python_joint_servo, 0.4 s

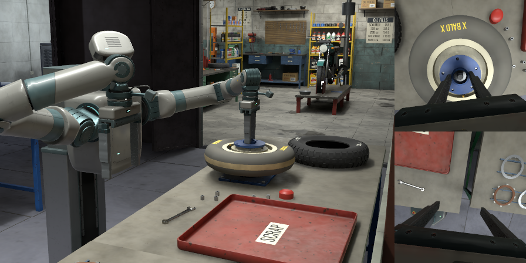R joints 157 76 -129 122 -64 105 -136, 392 -446 1011, 0 0 -100, 0 -100 0, 128. L joints 96 68 -76 119 -78 106 -127, 481 391 925, 0 0 -100, 2 -100 0, 56. Torso joints 542. Base. Camera 1064 -1474 1354, -40 90 -20, 91 40 0
right.servo_j([2.744, 1.326, -2.254, 2.127, -1.112, 1.837, -2.372])
right.gripper.move(0.128)
left.servo_j([1.674, 1.195, -1.320, 2.076, -1.370, 1.849, -2.212])
left.gripper.move(0.056)
torso.move(0.542)
base.move(0.000, 0.000, 0.000)

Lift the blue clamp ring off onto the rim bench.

right.servo_j([2.745, 1.327, -2.253, 2.128, -1.112, 1.838, -2.371])
left.servo_j([1.737, 1.264, -1.289, 1.987, -1.339, 1.946, -2.299])
left.gripper.move(0.045)
